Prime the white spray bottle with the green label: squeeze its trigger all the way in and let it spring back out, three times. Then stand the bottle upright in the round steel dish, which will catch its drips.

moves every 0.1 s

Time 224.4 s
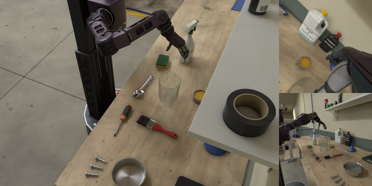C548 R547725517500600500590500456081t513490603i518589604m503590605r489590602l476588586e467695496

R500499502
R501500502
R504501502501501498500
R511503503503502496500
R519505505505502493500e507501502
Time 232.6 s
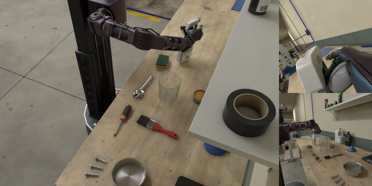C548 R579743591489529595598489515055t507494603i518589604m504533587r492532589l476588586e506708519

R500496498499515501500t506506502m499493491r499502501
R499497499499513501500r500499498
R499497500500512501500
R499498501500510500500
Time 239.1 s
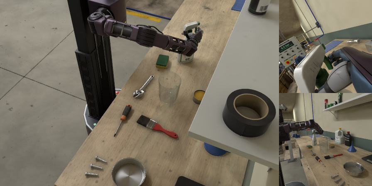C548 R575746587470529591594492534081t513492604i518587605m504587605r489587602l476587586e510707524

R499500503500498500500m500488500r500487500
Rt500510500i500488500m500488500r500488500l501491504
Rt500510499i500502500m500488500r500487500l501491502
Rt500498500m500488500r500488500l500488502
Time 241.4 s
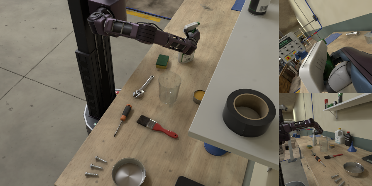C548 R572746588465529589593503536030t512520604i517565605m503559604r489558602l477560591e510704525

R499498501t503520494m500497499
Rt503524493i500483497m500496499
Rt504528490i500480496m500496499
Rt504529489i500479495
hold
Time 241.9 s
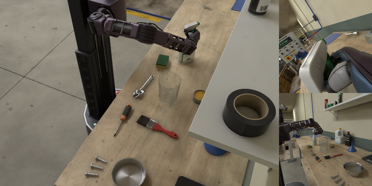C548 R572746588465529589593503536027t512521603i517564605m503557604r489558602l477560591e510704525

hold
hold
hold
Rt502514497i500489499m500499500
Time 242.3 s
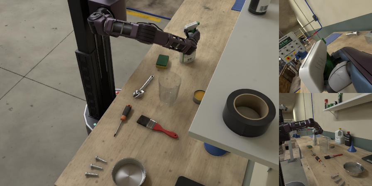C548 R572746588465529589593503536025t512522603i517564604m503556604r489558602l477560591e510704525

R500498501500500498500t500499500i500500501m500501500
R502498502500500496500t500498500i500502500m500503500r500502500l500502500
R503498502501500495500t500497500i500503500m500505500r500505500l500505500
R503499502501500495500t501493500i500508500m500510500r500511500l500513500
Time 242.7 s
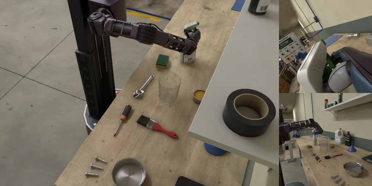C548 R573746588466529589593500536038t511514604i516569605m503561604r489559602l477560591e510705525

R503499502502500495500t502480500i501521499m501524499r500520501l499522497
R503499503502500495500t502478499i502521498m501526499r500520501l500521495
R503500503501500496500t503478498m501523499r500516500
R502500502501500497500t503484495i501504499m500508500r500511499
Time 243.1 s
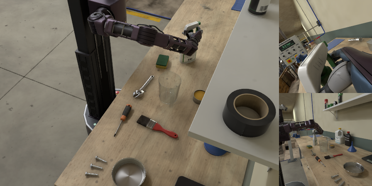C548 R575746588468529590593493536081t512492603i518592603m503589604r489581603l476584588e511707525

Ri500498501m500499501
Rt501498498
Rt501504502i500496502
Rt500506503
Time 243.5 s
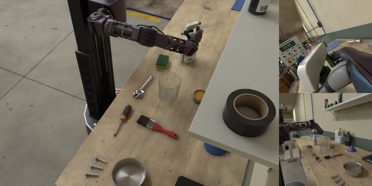C548 R575746588468529590593491536081t514484600i518592603m503588605r489587602l477585588e511708525

Rt499506503i499496501
Rt499506502i499497501
Rt499512502i499499500m500492500r500492500l500493503
R502500499499499501500t499514502m500488500r500489500l500489504
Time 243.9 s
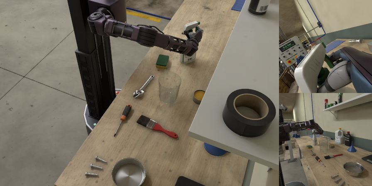C548 R575746588468529590593491536081t513492603i518587605m503586605r489586602l477583588e511708525

R505500497m500488500r500489500l500489504
R507500497499498500500t500496499m500488500r500489500l500488501
R506500498t500490498i500502499m500488500r500489500l499491499
R503500499m500488500r500488500
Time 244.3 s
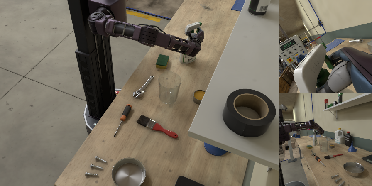C548 R578746587466530589592492538070t513496605i517586605m503572605r489571602l477565593e513709528

Rt500510501i500497501m500499500r500504500l499510499
Rt501528501i500490502m500499499l500513499
R499499501500500501500t502540498i500483503m500497499
R497500501499500503500t502532496i500483502m500493498
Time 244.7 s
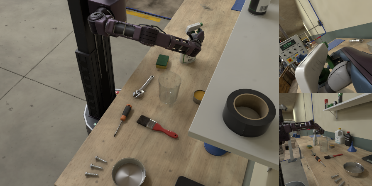C548 R578746586465529589592492538053t513509606i517581607m503569605r489574603l477575592e513710528

R496499501498500504500t501527494i500481500m500488497r500498500l500499500
R495498501498500504500t500524493i500479499m500489497r500495500l500497500
R495498501498500504500t501526492i500479497m500488498r500490500l499493500
R496499501498500504500t502525491i501482496m500488498r500489500l499492499
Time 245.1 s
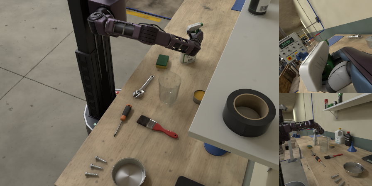C548 R576746586464529588592499538031t512520604i517569606m503558603r489570602l477569593e512707528

R496499501498500504500t503525491i501482496m500488498r500490500l499492498
hold
Rt504525491i499482497m501490497r500494500l500495500
Rt504520494i499486498m501492498
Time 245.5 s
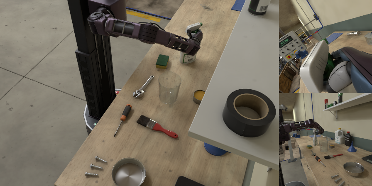C548 R576746586462529588592503538027t511521603i518567604m503554604r489560603l476561591e512706528

R499499501t504513497i499491500m501494499
Rt504511498i500493500m500495499
Rt501506499i500497500m500498499l500501500
R500499501500500499500t499500500i500499500m500500499r500502500
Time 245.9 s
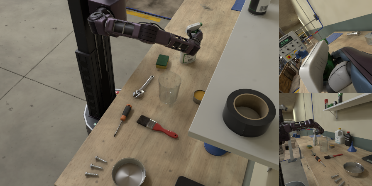C548 R576746586462529588592503538030t511519604i518568605m503555605r489557603l477559592e512706528

R501499502500500498500t499498500i500502500m500502500r500504500l500504500
R502499502501500496500t500498500i500503500m500503500r500506500l500506500
R503499502501500496500t501491500i500511500m500511500r500517500l500515500
R504499502502500496500t502477500i500519500m501528499r500521501l500523495
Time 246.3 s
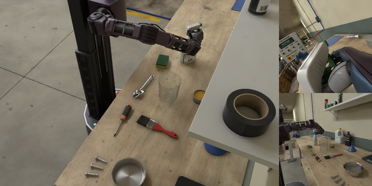C548 R577746587464530588592498538051t511509604i518577605m503567606r489569603l476570593e512707528

R503499503502500495500t502477499i499517499m501528498r500523499l500519495
R503499502502500495500t503479497m501527496r500515499l501509496
R502499502t501494499m500507499l500506497
R501500502500500499500i500498501m500497501
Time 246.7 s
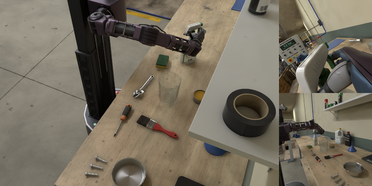C548 R578746587465529589592492539081t513487602i517591603m504594603r489587602l477585587e513709529

Ri501496502
Rt500503501
hold
Rt500502501
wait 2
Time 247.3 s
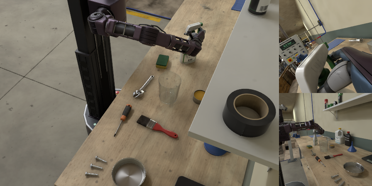C548 R578746587465530589592492538081t513491604i518587605m504588605r489588602l477587586e513710529

R499501502
hold
hold
hold
R500499499t500508501i500491501m499491500r500492500l500494503
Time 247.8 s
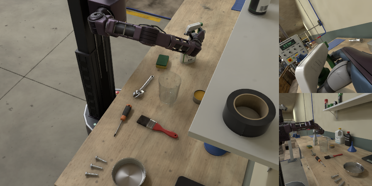C548 R578746587465530589592492538081t513491604i518587605m504588605r489588602l477587587e513710529

R500499498t500512500i500487500m499488500r500488500l500491504
R500499497500500499500t500511501i500488500m500488500r500489500l500491504
R500499497501501499500t500502501m500488500r500489500l500493503
Rt500494499i500504500m500488500r500488500l500485502
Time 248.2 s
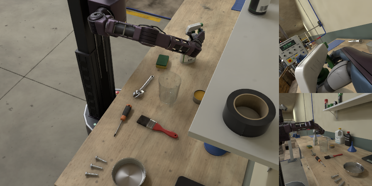C548 R579746586466529589592491538062t513501606i518576605m503575605r489575602l476577591e513710528

R500499500500500500500m500488500r500488500l500485501
Rt500498499i500498500m500501500r500497500l501496500
Rt500515502i499488500m500500499
R497500502499500502500t501530502i499481500m500498499
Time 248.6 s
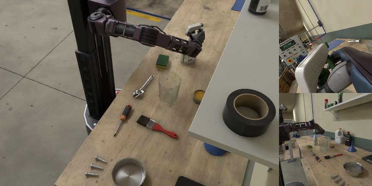C548 R579746586466529589592492538058t513501605i518573605m503569605r489567602l477569592e513710528

R496500501498500504500t501537498i499480498m500492498
R495500501498500505500t501529497
R495500501498500505500t501524495i500479497m500490498r500496500l500496500
R495499501498500505500t502524492i500474495m500487498r500492500l500492500
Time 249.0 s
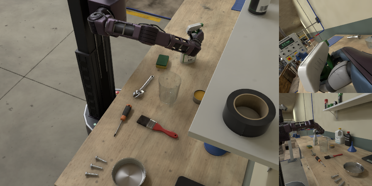C548 R577746586464529588592499538034t512517605i518567605m503561604r489566602l477567592e512708528

R496499501498500504500t503527489i500470493m501483497r500485500l500485500
R497500501t504527490m501487498
R498500501499500501500i499475494m500491498
Ri498478495m500494499
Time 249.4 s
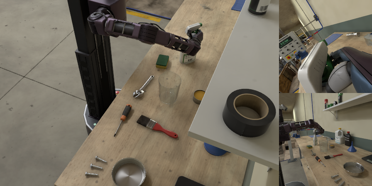C548 R576746586463529588593503538029t511516604i519562604m504554604r489553602l477554592e512706528

Rt505526493i498481496m500495499
Rt505523494i498482497m500496499
Rt502512498i499490499m500497499
R500499501500500499500t499500500i500499500m500499500
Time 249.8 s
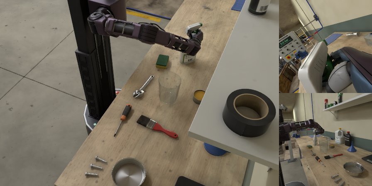C548 R576746586463529588592503538031t512516604i519564605m504555605r489552602l477554592e512706528

R501499501501500498500t500498500i500501500m500502500r500503500l500503500
R502499502501500497500t500497500i500502500m500504500r500505500l500505500
R503500502501500496500t501494500i500507500m500509499r500516500l500515500
R503500502501500496500t501482500i499520499m500524498r500526500l500524498
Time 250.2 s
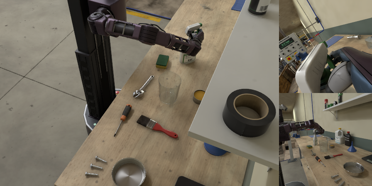C548 R578746586464530589592497538051t512506604i520572605m504566606r489562603l477564593e512708528

R503499502502500496500t502478498i499524497m500527498r500525501l498524496
R503498503502500495500t501483497i498520495m500526497r500518500l500515495
R503500503502500496500t501496499i498507498m500511499r500511499l500508496
R501503503501500498500t500502501i499496502m500501501l501505497
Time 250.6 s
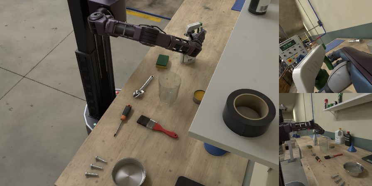C548 R579746587466529589592492538081t513488603i518593603m503592604r489586603l476584588e513710529

R500505504500499499500i500495502m500496501l500503499
R500507505500499499500t500502501
R500508506500499499500i500498501
R499508506500498499500l500501500
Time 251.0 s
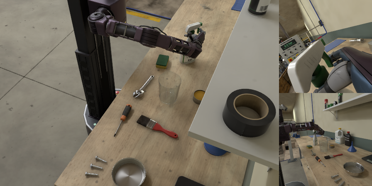C548 R579749588465529589591490539081t513490604i518588604m503588605r489588602l476586587e514713530

R499505504
R499503502
hold
hold
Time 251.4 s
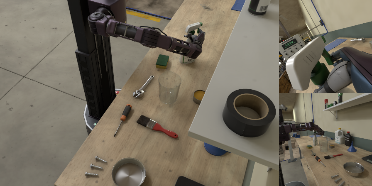C548 R579750588464530588591490541081t513491604i518588605m503588605r489588602l477586587e515714531

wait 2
Rt500503501m500496501r500497500
Rt501509501m500486501r500489501
Rm499486501r499486502
Rt501506500m498490502r497486501
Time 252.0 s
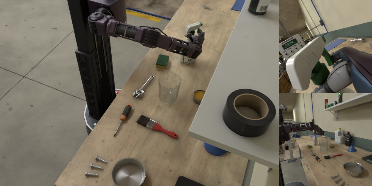C548 R579750588464530588591490541072t514498605i518588605m503577606r489579603l477586587e515714531

Rm500487498r498486500
Rm501487498r499486499
Rm501487498r501487498
Rm501487496r501487497
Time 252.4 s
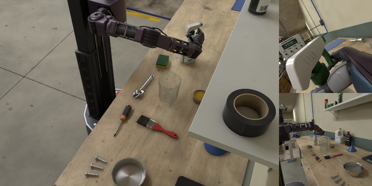C548 R579750588464530588591490541063t514499604i518588605m503563604r487562603l476586587e515714531

Rm500488496r502487497
Rm500488495r501488496
Rm500489494r501488495
Rm501489494r501489494
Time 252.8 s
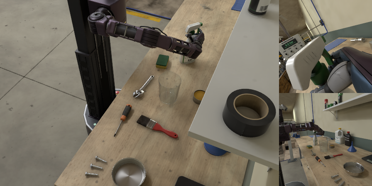C548 R579750588464530588591490541056t514500604i518588605m503548599r489547598l476586587e515714531

Rm501490493r502489494
Rm500491492r502490493
Rm500491492r501491493
Rt500501500m500493493r501491492
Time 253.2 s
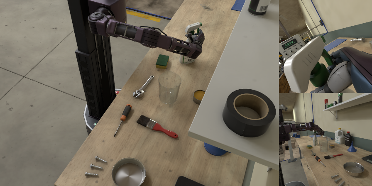C548 R579750589464530588591490541052t514498604i518588605m504537590r490537592l476586587e515714531

Rt499504501r501491492
Rt499507501m500496496r501491492
Rt499510501r501492492
Rt499514501m500497497r501492492
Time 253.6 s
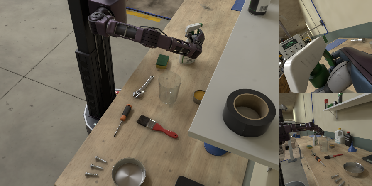C548 R579750589464529588591489541052t514497604i518588605m504535588r491535590l477586587e515714531

R499499501t499516501r502492492
R498493499500501501500
R497486496500502501500
R495476492500504500500
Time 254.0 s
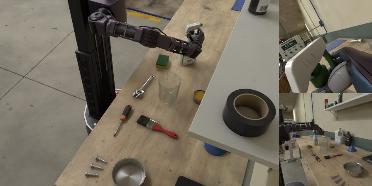C548 R579749588465529589591490539050t512499604i518588605m504535588r491535590l477586587e514713529

R494468488499505500500t499502501r501494495
R493462481499507500500t499502501r501492493
R493460474499509500500t499504501
R495463464499512500500t501509502r500492492
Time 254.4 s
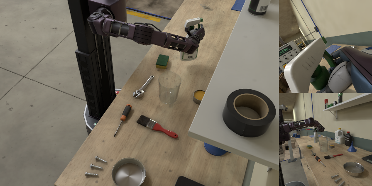C548 R577733578476529593595489528054t509495604i518588605m504535588r491534589l477586587e506702521

R497469455499514501500t502515502
R500477449499516501500t503519502r500492491
R502483447499517500500
R503488447499518500500
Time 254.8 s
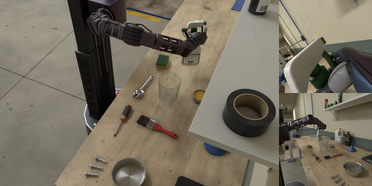C548 R578725557498529596599490506051t510497604i518588605m504535588r491534588l477586587e495695511

R503489446499518500500t500504500r501497498
R503489446499518500500t500507501r501495497
R503489446499518500500t501509501r502493496
R503489447499518501500t502512501
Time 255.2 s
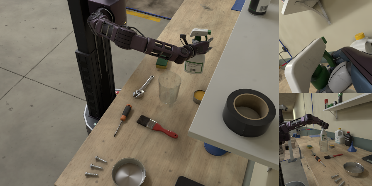C548 R580722534522529593598490480051t509497604i518588605m504535588r491534590l477586587e486694505

R502488446499518501500t503515502r502492494
R500489447499518500500t503517501r502492493
R498490448499518500500
R495490447500519500500
